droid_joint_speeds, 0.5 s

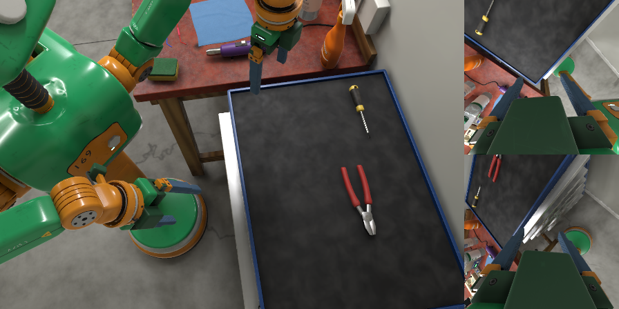R joints 143 26 -116 114 128 -48 85, 336 21 262, 23 42 -88, -13 -88 -45, 72. L joints -20 139 35 62 131 -113 5, 329 315 361, 0 0 -100, 0 -100 0, 80. Torso joints 833. Camera 514 -20 855, -26 29 -92, 80 61 -3

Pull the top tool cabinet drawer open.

[0.06, -0.03, -0.58, 0.65, -1.75, 1.02, 1.68, 0.15, 0.00, 0.00, 0.00, 0.01, 0.00, 0.01, 0.01, 0.00, 0.002]
